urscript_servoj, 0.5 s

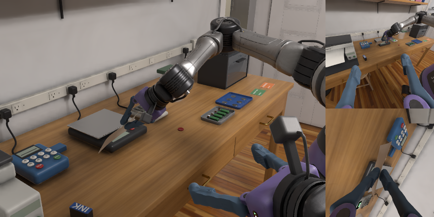R joints 105 66 -114 120 -136 77 4, 530 -389 905, 61 -36 -71, 61 -35 71, 1. L joints 30 24 0 132 -94 85 2, 406 121 1064, 29 -91 -29, -89 -36 26, 100. Torso joints 153. Camera 563 507 1341, -14 -91 -40, -99 15 1
servoj([1.8283, 1.1474, -1.9938, 2.1010, -2.3818, 1.3405, 0.0713]) # right
rq_move(252) # right
servoj([0.5317, 0.4128, -0.0051, 2.3004, -1.6385, 1.4867, 0.0377]) # left
rq_move(0) # left
set_torso([0.153])

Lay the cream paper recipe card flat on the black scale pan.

servoj([1.8721, 1.3127, -2.0242, 1.8649, -2.3188, 1.0869, -0.2484]) # right
rq_move(255) # right
servoj([0.5302, 0.4130, -0.0047, 2.3006, -1.6388, 1.4863, 0.0364]) # left
